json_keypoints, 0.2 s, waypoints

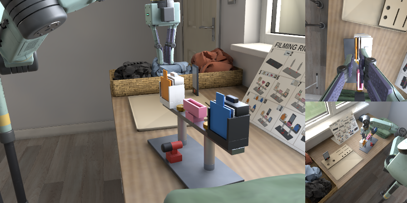R 652 -131 257, 1 0 -100, 99 15 1, 12. Base. Camera 464 -927 376, 17 94 -29, 98 -19 -5
{"arm": {"points": [650.2, -131.4, 376.9, 635.7, -133.2, 256.8, 667.4, -128.5, 257.1]}, "base": [0.0, 0.0, 0.000]}

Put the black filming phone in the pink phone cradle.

{"arm": {"points": [650.2, -130.7, 376.7, 635.6, -133.3, 256.6, 667.3, -128.6, 256.9]}, "base": [37.0, 26.2, 0.000]}
